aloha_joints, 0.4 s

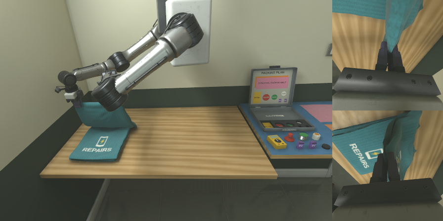R joints 56 4 -58 54 40 -98 -129, 621 -74 1035, -3 -17 -99, -20 -96 17, 7. L joints 59 19 -90 106 62 -79 75, 389 -25 1036, -3 -16 -99, -20 -96 17, 6. Torso joints 563. Base. Camera 222 1013 1497, -9 -88 -46, -99 14 -6
[1.034, 0.334, -1.576, 1.845, 1.074, -1.374, 1.309, 0.07, 0.982, 0.071, -1.006, 0.935, 0.701, -1.705, -2.253, 0.07, 0.563, 0.000, 0.000, 0.000]

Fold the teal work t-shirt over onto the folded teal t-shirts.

[1.029, 0.343, -1.579, 1.868, 1.066, -1.378, 1.321, 0.05, 0.971, 0.077, -1.006, 0.972, 0.701, -1.723, -2.231, 0.04, 0.563, 0.007, -0.002, 0.000]
